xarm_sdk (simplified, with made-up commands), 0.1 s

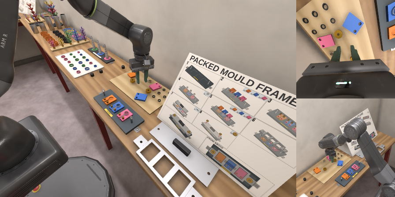R 619 -101 65, -1 0 -100, -88 48 1, 31. Camera 193 -479 482, 57 44 -69, 63 -78 2
arm.set_servo_cartesian([619.0, -101.5, 65.4, 179.7, -0.3, -118.9])
arm.set_gripper_position(241)

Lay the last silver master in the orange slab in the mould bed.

arm.set_servo_cartesian([658.8, -99.7, 64.5, 179.9, 0.1, -107.9])
